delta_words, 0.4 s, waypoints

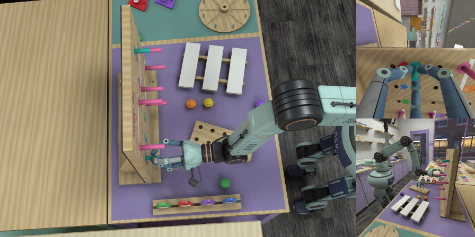R -145 1187 310, -100 4 -7, -7 -87 50, 13, tips 0 -16 144, 11 7 144, -13 7 144. Base. Camera 1368, -6 94 35, 100 6 0

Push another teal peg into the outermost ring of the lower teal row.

R right 25 away 2 tipright 1 close 1t500500500i500500500m501500500
